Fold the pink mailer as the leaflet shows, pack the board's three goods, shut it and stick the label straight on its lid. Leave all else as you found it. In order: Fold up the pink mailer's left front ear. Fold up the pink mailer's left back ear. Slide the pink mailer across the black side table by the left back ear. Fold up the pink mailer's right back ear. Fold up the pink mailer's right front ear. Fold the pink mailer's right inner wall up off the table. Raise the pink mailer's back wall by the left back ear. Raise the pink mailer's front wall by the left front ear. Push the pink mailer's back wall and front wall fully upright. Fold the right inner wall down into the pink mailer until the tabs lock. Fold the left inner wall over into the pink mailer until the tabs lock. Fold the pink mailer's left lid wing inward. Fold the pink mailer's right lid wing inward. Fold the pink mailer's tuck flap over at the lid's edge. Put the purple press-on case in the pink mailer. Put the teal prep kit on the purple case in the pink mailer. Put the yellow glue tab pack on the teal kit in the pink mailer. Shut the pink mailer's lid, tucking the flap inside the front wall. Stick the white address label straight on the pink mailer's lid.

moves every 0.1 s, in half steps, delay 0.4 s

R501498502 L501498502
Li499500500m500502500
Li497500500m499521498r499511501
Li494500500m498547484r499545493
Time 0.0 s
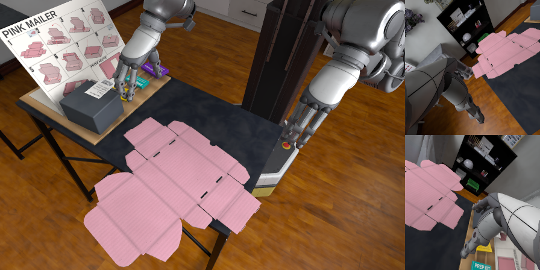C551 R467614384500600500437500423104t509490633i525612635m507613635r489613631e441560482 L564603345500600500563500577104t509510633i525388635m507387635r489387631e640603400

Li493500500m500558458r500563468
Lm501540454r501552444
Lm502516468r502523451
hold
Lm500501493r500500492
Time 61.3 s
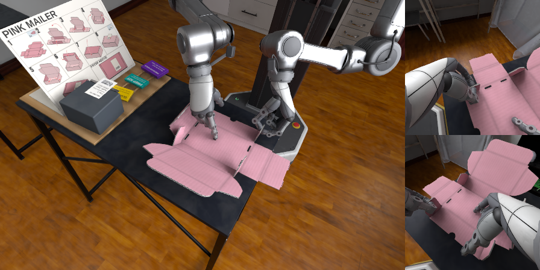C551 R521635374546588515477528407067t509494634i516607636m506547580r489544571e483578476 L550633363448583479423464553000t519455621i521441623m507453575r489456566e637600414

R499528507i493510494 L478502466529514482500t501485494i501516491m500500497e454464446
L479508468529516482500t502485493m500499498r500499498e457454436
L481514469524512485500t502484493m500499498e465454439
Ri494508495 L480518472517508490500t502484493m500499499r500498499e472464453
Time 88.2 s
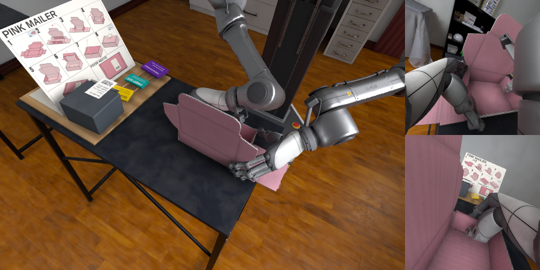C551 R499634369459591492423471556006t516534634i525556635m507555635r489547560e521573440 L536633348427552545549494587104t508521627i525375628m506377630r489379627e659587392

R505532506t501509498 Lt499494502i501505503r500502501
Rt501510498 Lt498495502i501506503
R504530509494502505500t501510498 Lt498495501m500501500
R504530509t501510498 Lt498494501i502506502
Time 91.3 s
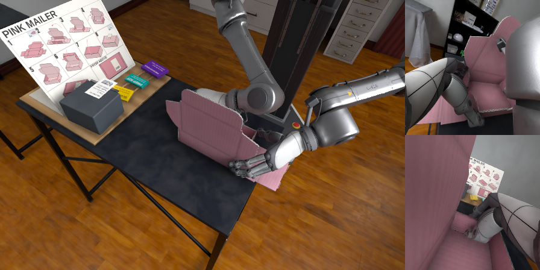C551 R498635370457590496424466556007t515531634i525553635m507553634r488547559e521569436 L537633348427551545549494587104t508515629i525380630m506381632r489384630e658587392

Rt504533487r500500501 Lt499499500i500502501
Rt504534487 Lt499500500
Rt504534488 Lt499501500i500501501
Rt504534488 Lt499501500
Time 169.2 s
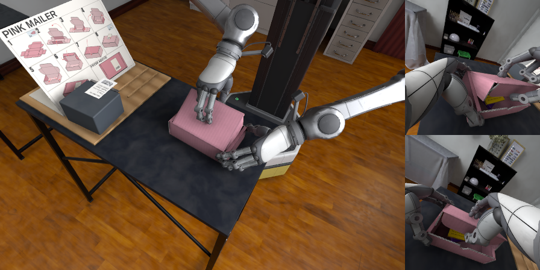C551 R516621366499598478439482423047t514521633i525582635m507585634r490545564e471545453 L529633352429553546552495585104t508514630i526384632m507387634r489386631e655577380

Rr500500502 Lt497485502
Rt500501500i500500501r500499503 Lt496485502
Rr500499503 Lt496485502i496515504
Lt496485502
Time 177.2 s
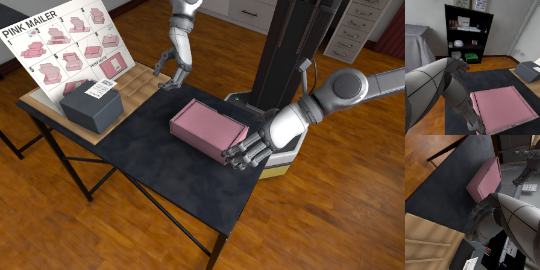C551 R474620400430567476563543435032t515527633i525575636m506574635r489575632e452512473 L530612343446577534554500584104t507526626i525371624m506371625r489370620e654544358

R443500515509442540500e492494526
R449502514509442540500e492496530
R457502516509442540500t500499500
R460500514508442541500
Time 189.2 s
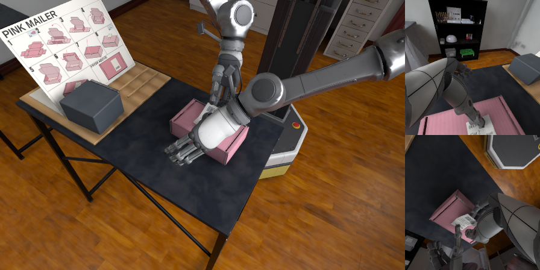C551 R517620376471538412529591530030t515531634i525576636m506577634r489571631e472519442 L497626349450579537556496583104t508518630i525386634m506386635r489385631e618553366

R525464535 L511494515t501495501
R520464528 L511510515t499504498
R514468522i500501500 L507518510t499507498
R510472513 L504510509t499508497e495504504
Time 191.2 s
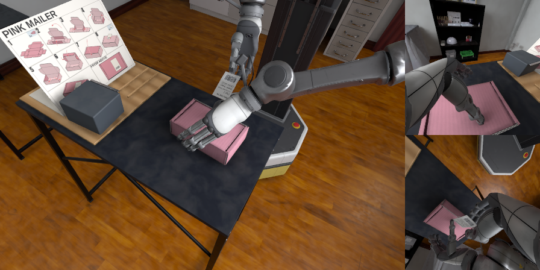C551 R529605393471539412530591530025t515530634i525571635m507571635r489572631e471512443 L505626359449578535556500583104t508512632i525386634m506386635r489385631e628559367

R501498502
Ri500500501
Lt500499499
hold
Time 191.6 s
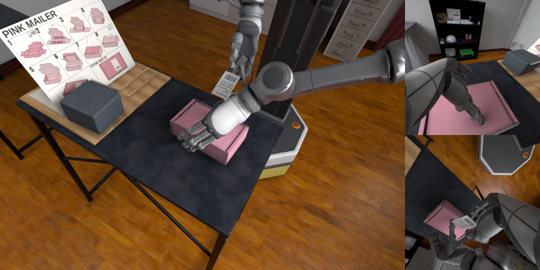C551 R528606393471539412530591530024t515530634i525570635m507571635r489572631e471512443 L505626359450578536556497583104t509512632i525386634m506386635r489385631e628558366

hold
L502506504
L501500502t500498501
L501494497t500498501
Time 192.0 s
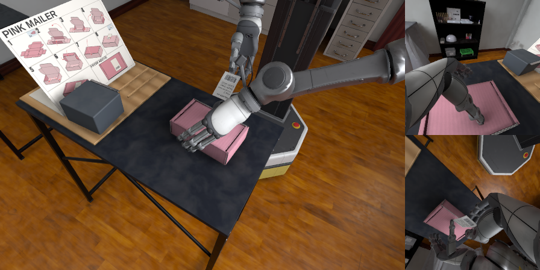C551 R528606393471539412530591530024t515530634i525570636m507571635r489572631e471512443 L505626359450579537556497583104t508512632i525386634m506386635r489385631e628558366

R499498498i500501499 L501486493
R492500488 L504478480t500497501
R481504473499502503500 L505472472t500500501
R472508458499502507500 L506470464t500501500e495464480
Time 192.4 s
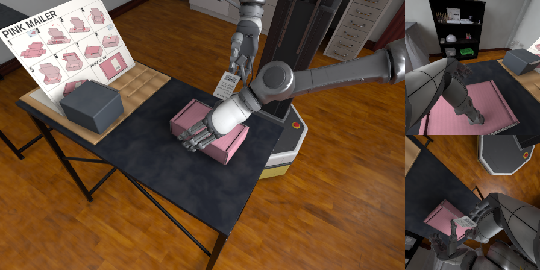C551 R528606393471539413530591530024t515530634i525570636m507571635r489572631e471512443 L505626360450579536556498583104t509512631i525386634m506386635r489385631e628558366

R466510450497502508500 L505474463t500501500
R462510445497500508500 L504474461
R462510445497500508500e510492489 L502478462
R462510447497502508500i500499501 L498478461
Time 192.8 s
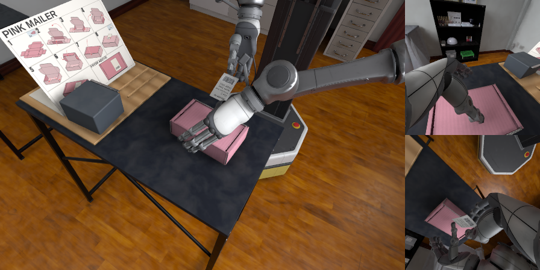C551 R526606389470538413529591530025t515530634i525571635m507571635r489572631e471511442 L505622355449579535556500583104t509511633i525386634m506386635r489385631e629554363

R466512450497502508500 L497484464
R475520465498500505500 L496486467
R485530481499500503500 L493490475
R492534493 L476500500
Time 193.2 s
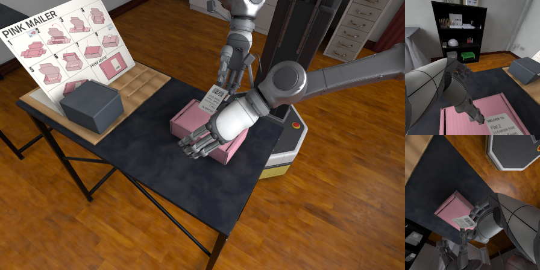C551 R518609377467535412523593528025t515530634i525571635m507571635r489572631e473510440 L506618347449579535556500583104t509511632i525386634m506386635r489385631e628548360

R497532497 L462516528
R500524500 L459530541
R501516502 L468536537
L483536521
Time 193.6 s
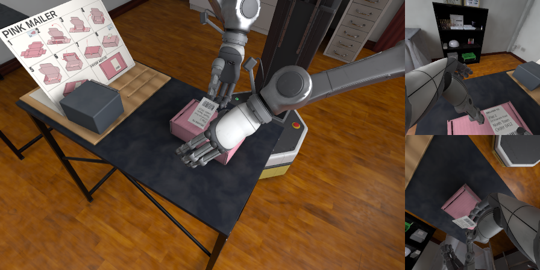C551 R513614370466533412521594527024t515530634i525570636m507571635r489572631e475514439 L504615340449579535556500583104t509511632i525386634m506386635r489385631e625545360

Ri500500499 L496532511
R501498502 L502528504
L502522504
L503520503
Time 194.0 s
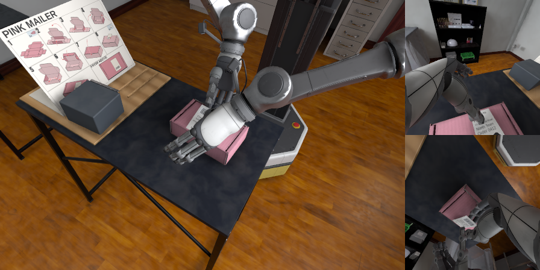C551 R512618370466533412521594527024t515530634i525570636m507571635r489572631e475518439 L496622347449579535556500583104t509511632i525386634m506386635r489385631e618553365

hold
R500500500
L502516505
hold
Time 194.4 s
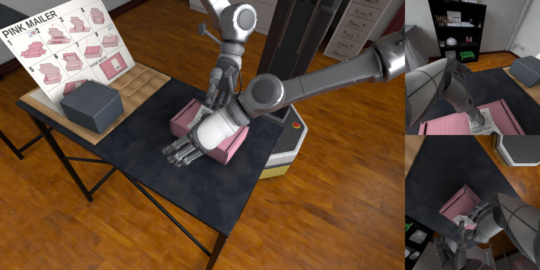C551 R512618370466533412521594527025t515530634i525571635m507571635r489572631e475518439 L496625347449578536556498583104t508512632i525386634m506386635r489385631e617554366

hold
hold
R499498498512500492500i500500501 Lt500498500
R498498496522500486500
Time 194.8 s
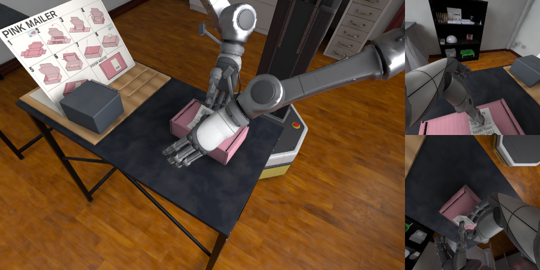C551 R512619370466533412521594527024t515530634i525570635m507571635r489572631e475518439 L496626347450578537555496583104t508512632i525386634m506386635r489385631e616553366

R498496496528500480500
R499498498528500480500 Lt500498501
R499496498528500480500e521442479
R499498498529500482500e527450477
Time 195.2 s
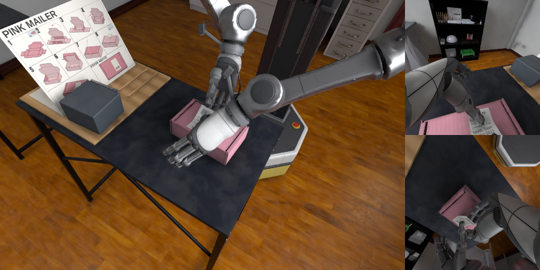C551 R512619370467538414524592531024t515530634i525571635m507571635r489572631e475514438 L496626347450579537555496583104t508512632i525386634m506386635r489385631e616552366

R500498500531500481500e534452473 Lt500498501
R501500502530500480500e539456471
R502500504527502481500e537466474
R504498505524502485500i501500499e523490483
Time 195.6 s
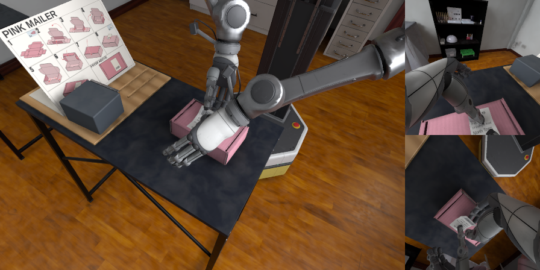C551 R512619370474558423535580548024t515530634i525570636m507571635r489572631e479503435 L496626347450579537555496583104t508512632i525386634m506386635r489385631e616553366

R506498508516500491500m500499500
Lt500497501
Ri500501500 Lt501495501
hold
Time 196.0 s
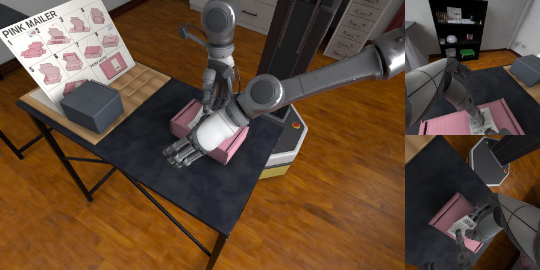C551 R512620370483575436545564562024t515530634i525570636m507571635r489572631e485497430 L496626347450579537555496583104t508513632i525386634m506386635r489385631e616553366

Ri499500500 Lt501495501
hold
R498502501 Lt501493502
hold
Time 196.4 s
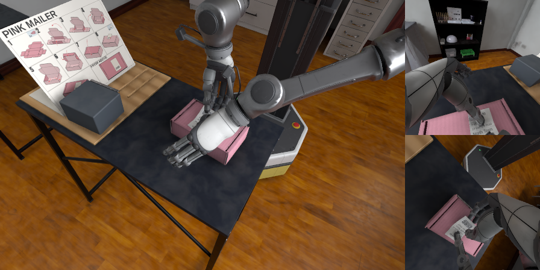C551 R513620371485578439546560565024t515530634i526570635m507571635r489572631e485497430 L496626347450579537555496583104t508514632i525386634m506386635r489385631e616553366

R501502502
Lt501492502
Lt501491503
hold
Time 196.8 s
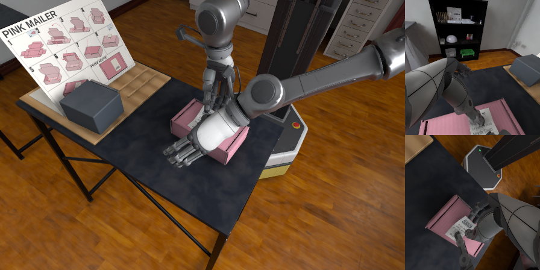C551 R513620371485578440546560566024t515530634i525570635m507570635r489572631e484497430 L496626347450579537555496583104t508514631i525386634m506386635r489385631e616553366

R499500503504500498500 Lt501490503
R502502504508500494500
R505502506510500493500e496516502
R507502510510500493500e498512501 Lt501490503
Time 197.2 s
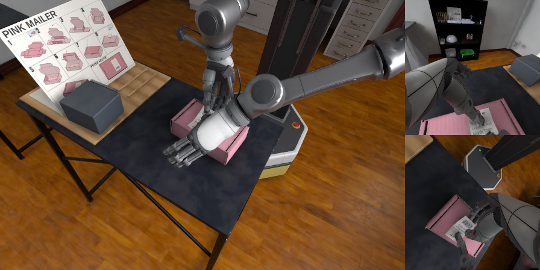C551 R513621371485578440546560566024t515530634i525570635m507570635r489572631e485497430 L497626347450579537555496583104t508514632i525386634m506386635r489385631e616553366

R508498512508500494500e496510502
R508498514e492508506 Lt501489503
R512498517504500498500e498504501
R514498520
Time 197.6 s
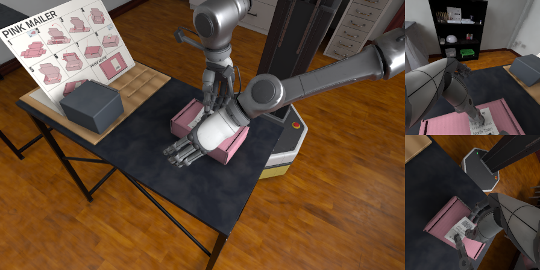C551 R514621372488582444548554569024t515530634i525570635m507570635r489572631e484499431 L497626347450579537555496583104t508513632i525386634m506386635r489385631e616553366

R512498517 Lt502489503
hold
Lt502488503
hold
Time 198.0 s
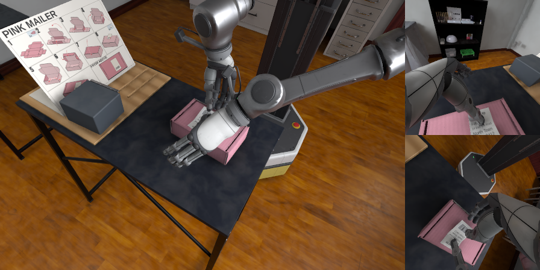C551 R516621375490584447550551570024t515530634i525570635m507570635r489572631e483498431 L497626348450579537555496583104t508513632i525386634m506386635r489385631e616553366

hold
hold
hold
R500498500 Lt502487503
hold
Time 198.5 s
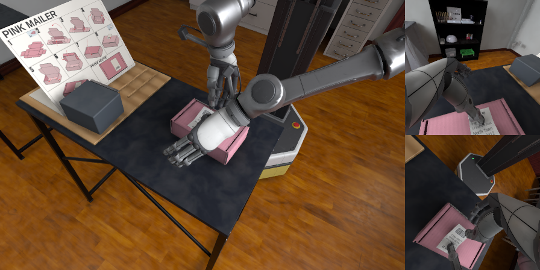C551 R517621376490584447550551571024t515530634i525570635m507570635r489572631e483498431 L497626348450579537555496583104t508513632i525386634m506386635r489385631e616552366

R500498500
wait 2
R499486518t499496500i500505500m500504500r500504500
R495472537t499493500i500508500m500508500r500507500 L499512503
R485458559t499492500i500509500m500509500r500508500 L501498506t502486503
R473454572e469440538 L503486512
